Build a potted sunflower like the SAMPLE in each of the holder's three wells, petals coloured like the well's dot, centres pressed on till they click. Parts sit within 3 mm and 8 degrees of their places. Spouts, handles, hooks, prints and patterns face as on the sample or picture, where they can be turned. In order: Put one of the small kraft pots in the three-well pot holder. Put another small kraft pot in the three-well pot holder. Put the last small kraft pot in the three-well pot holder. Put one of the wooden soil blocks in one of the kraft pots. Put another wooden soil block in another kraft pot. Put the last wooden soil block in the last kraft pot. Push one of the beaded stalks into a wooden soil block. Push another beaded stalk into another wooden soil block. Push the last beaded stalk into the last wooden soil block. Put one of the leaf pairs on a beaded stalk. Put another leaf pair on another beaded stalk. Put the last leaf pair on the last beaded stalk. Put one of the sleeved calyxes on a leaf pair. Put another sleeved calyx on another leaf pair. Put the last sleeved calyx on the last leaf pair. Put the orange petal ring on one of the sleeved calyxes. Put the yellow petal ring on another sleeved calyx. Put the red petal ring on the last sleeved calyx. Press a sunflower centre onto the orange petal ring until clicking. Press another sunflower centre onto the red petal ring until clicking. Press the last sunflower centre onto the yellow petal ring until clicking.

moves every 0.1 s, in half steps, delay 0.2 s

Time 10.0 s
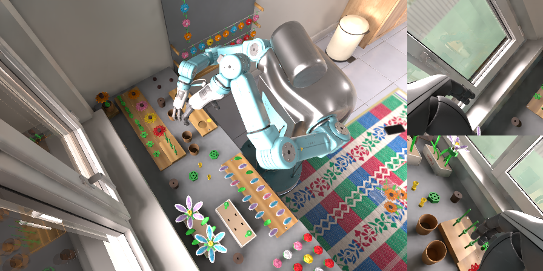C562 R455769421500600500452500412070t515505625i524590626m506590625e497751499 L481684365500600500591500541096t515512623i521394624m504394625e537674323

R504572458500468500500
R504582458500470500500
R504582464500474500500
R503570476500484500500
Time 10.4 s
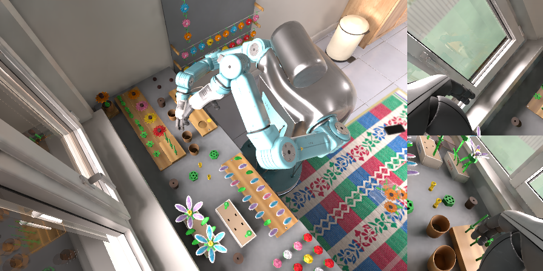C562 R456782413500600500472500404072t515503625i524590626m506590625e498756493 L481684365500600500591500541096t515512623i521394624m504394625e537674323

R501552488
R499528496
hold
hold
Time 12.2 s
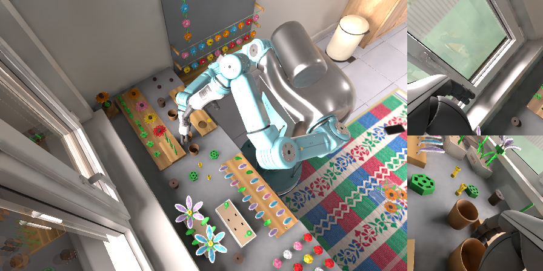C562 R457805408500600500481500402066t515506625i524587626m506586625e502763489 L481684365500600500591500541096t515512623i521394624m504394625e537674323

Rt500503500i500496500m500495500
Rt500503500i500496500m500495500
Rt500503500i500495500m500495500
Rt500504500i500495500m500495500
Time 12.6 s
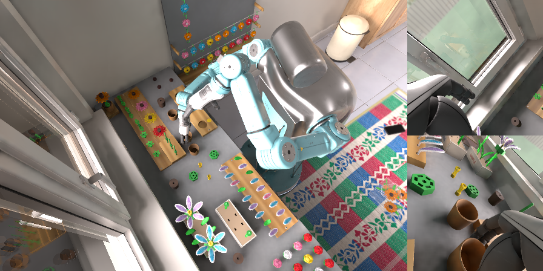C562 R457805408500600500481500402057t515509625i524582626m506580625e502763489 L481684365500600500591500541096t515512623i521394624m504394625e537674323

Ri500495500m500495500
Rt500504500i500494500m500495500
Rt500499500i500494500m501500500
Ri500497500
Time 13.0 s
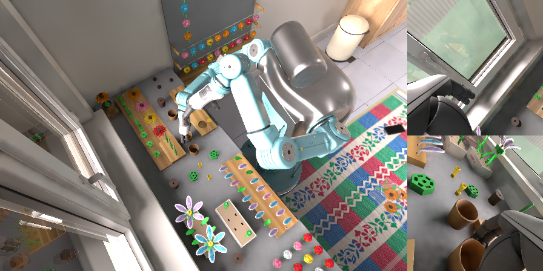C562 R457805408500600500481500402049t515512625i524576626m506575626e502763489 L481684365500600500591500541096t515512623i521394624m504394625e537674323

Rt500505499i500499499m500497499
Rt500510499i499498499m500495499
hold
R500490500i500496500
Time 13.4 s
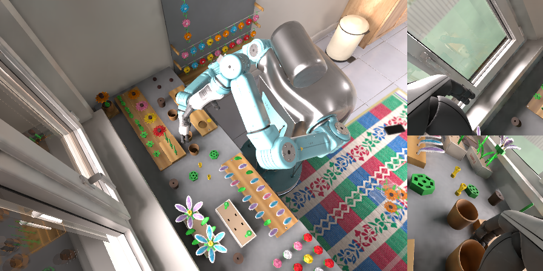C562 R457805408500600500481500402047t515511624i524574625m507574625e502763489 L481684365500600500591500541096t515512623i521394624m504394625e537674323

R500472500
R503452503
R512440511
R527442527
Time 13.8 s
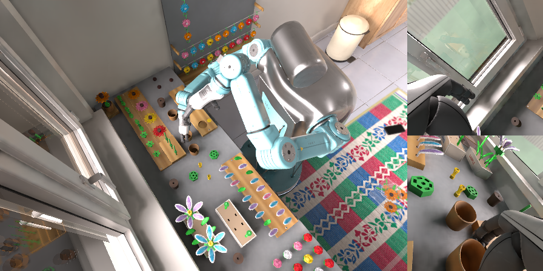C562 R457801408500600500481500402046t515512624i524574626m507574625e501761490 L481684365500600500591500541096t515512623i521394624m504394625e537674323

R545452543
R559468557
R564484562
R562504559e549476571
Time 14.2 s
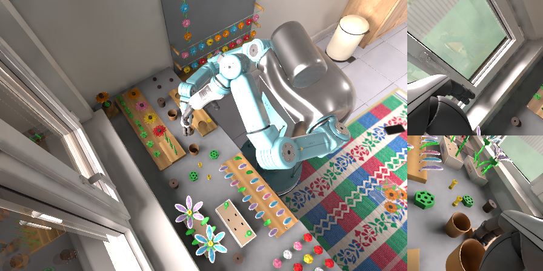C562 R464790415499600500481500402046t515512624i524574626m507574625e504757501 L481684365500600500591500541096t515512623i521394624m504394625e537674323

R555524554e553478564
R542536540e543484545
R523540524
R508532508
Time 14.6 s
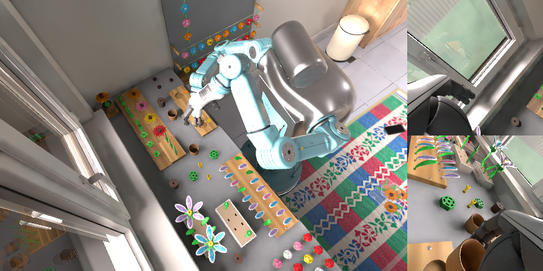C562 R476792427500600500481500402046t515512624i524574626m507574625e514752514 L481684365500600500591500541096t515512623i521394624m504394625e537674323

R502516502t502507500i499497499
hold
hold
hold
